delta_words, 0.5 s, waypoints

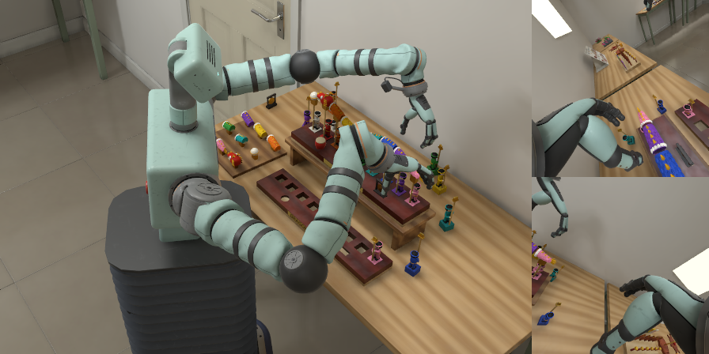R 294 988 1057, 17 98 2, 98 -17 12, 81, tips 13 -10 103, 20 89 104, 5 90 105. L 372 1071 1341, -21 97 -7, -73 -11 68, 54, tips 13 -6 104, 20 -72 105, 6 -72 106. Base. Camera 1381, -1 67 74, 100 2 0

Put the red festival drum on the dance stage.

R away 1 tipaway 0t500500500i500500500 L left 17 down 34 away 180 tipaway 2 cw 7 tipright 8 close 1t500500500i500500500m500500500 B500500500
